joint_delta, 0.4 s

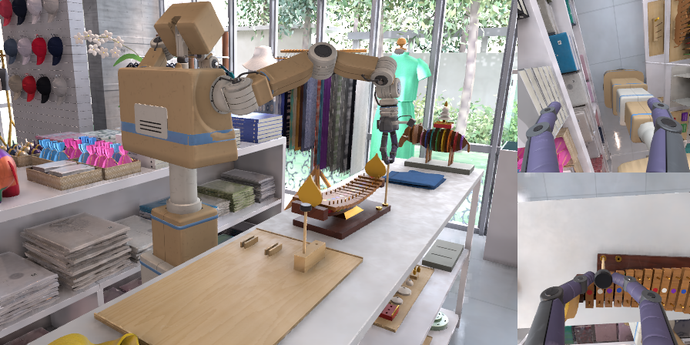R joints 117 16 121 58 63 42 7, 438 -571 186, 0 -10 -99, -100 -5 0, 22, tips 0 -20 146, 0 18 146. L joints 130 35 -104 118 -84 32 -99, 333 240 255, 0 0 -100, 0 -100 0, 126, tips 0 75 146, 0 -74 147. Torso joints 565. Base. Camera -876 -1210 498, 70 67 -25, 69 -72 1

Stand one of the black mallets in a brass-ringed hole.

R488497499506495484496485t500511496i500484494
